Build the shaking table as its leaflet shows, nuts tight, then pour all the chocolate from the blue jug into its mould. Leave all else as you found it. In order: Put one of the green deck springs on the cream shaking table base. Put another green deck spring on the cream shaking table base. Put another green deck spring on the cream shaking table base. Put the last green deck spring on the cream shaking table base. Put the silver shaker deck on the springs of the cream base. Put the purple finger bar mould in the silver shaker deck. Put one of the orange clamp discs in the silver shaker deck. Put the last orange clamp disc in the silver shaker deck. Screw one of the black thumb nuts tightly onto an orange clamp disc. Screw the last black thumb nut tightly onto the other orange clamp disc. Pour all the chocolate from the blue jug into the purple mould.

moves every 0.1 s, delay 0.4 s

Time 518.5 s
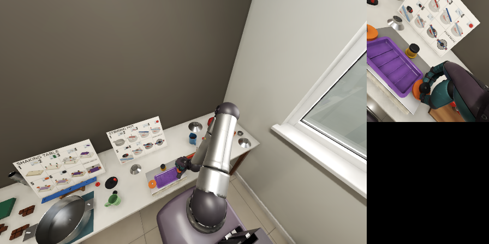C545 R494720348498600500424499565027t515524624i524566625m506565625r490543556l478542551e551589348

R504499504502455500500t500502500r500497504l501499505e566578457
R501497502501449501500r500498503
R499497500500442501500r500500502l501499504
R499499499499436501500r500500502
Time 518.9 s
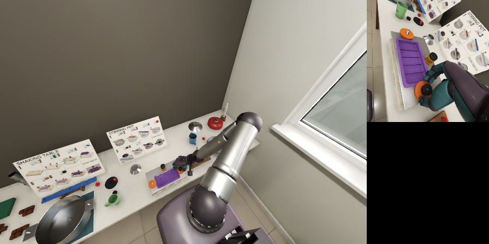C545 R494721346499600498402499521040t515519624i524573625m506573625r490542560l478540554e570595340

R498499499499431500500
R498499499499428500500r500500501
R498499499499428500500
R498500498499428499500
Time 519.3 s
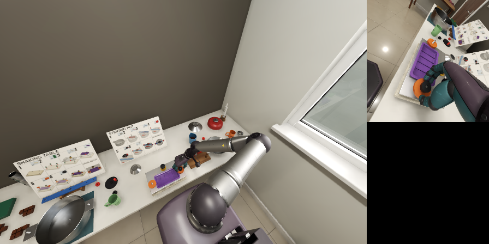C545 R495721348500600500408500460037t515521624i524573625m506573625r490540564l479539559e585619330

R498500498500428499500
R499499498500427499500
R499499498500427499500
R499499498500427499500e446490519
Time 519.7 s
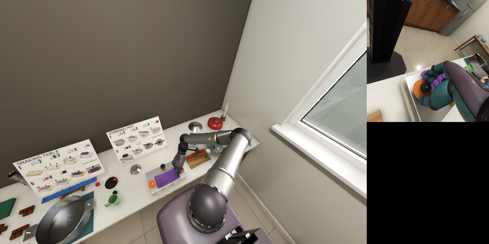C545 R495721348500600499469499405037t515521624i524573625m506573625r490540566l479539559e571624343

R499500498501428499500
R500500499501428499500
R500499499501428499500e459480507
R500499499501427499500
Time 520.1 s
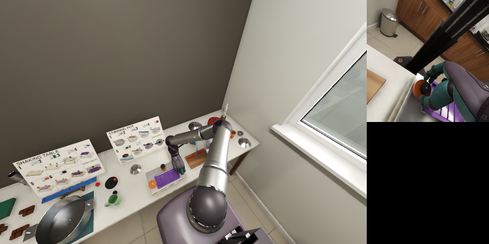C545 R495721347500600499553499415037t515521624i524573625m506573625r490540566l479539560e551621354

R500499498501427500500
R500499498501428500500e477474500
R500499498500428500500
R500499498500428500500e492472497
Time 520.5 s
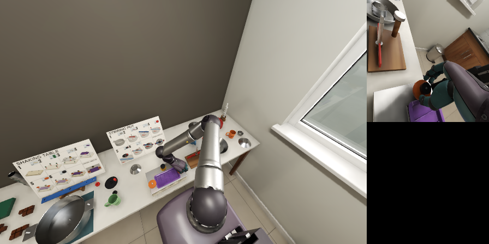C545 R495720347501600501599499485037t515521624i524573625m506573625r490540566l479539560e536615358

R500499498500428500500
R500499498500428500500e506471493
R500499498500429500500
R501499497500430501500
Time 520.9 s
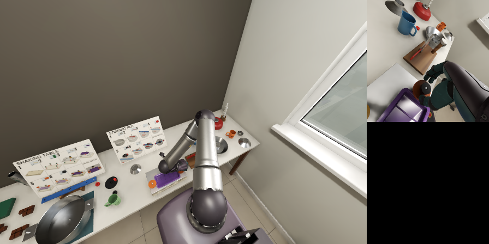C545 R495720348500600502567499574037t515521624i524573625m506573625r490540566l479539560e526604358

R502500496500441501500
R503500496500463500500e519484493
hold
hold
